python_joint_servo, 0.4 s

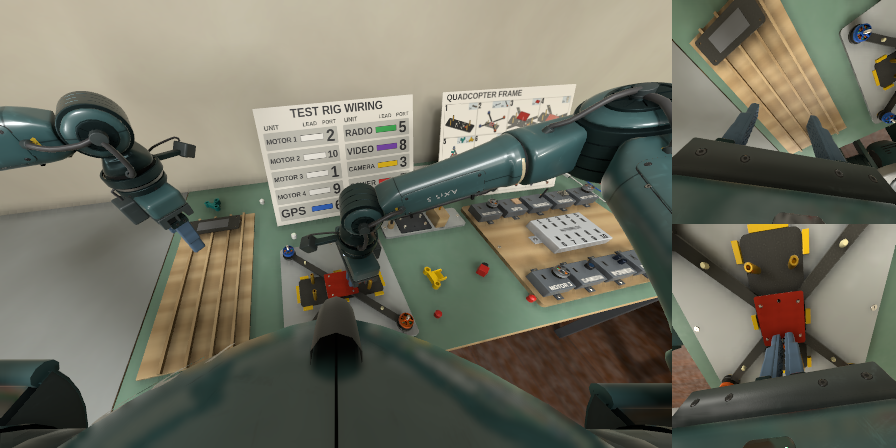R joints 98 19 -114 114 -92 67 166, 348 -35 35, 0 0 -100, 95 31 0, 5. L joints 117 68 -115 122 -82 85 16, 376 286 149, 1 0 -100, -58 -81 0, 68. Torso joints 371. Base. Head 0 48. Camera 108 0 477, 67 0 -74, 0 -100 0
right.servo_j([1.707, 0.335, -1.990, 1.993, -1.603, 1.174, 2.893])
right.gripper.move(0.005)
left.servo_j([2.042, 1.180, -2.003, 2.129, -1.425, 1.480, 0.283])
left.gripper.move(0.068)
torso.move(0.371)
base.move(0.000, 0.000, 0.000)
head.move(0.001, 0.837)

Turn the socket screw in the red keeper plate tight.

right.servo_j([1.707, 0.335, -1.989, 1.994, -1.604, 1.175, 2.702])
right.gripper.move(0.015)
